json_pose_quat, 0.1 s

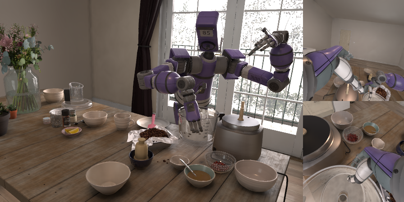R 564 -202 108, -29 43 -85, 88 -23 -41, 31, tips 15 21 124, 21 68 125, 4 66 126, -12 69 122. L 510 60 474, 3 -80 -59, -87 27 -41, 96, tips 15 12 123, 21 -106 124, 4 -106 125, -13 -107 122. Camera 1590 -619 539, -95 16 -28, 16 99 3
{"right": {"position": [0.564, -0.202, 0.108], "rotation": [0.269, -0.785, -0.557, -0.008], "gripper": 0.031, "thumb": [0.015, 0.021, 0.124], "index": [0.021, 0.068, 0.125], "middle": [0.004, 0.066, 0.126], "ring": [-0.012, 0.069, 0.122]}, "left": {"position": [0.510, 0.060, 0.474], "rotation": [0.217, 0.456, -0.768, 0.395], "gripper": 0.096, "thumb": [0.015, 0.012, 0.123], "index": [0.021, -0.106, 0.124], "middle": [0.004, -0.106, 0.125], "ring": [-0.013, -0.107, 0.122]}}

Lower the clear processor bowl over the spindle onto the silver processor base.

{"right": {"position": [0.564, -0.203, 0.106], "gripper": 0.022, "thumb": [0.015, 0.026, 0.124], "index": [0.021, 0.063, 0.125], "middle": [0.004, 0.060, 0.126], "ring": [-0.012, 0.063, 0.122]}, "left": {"position": [0.510, 0.059, 0.474]}}
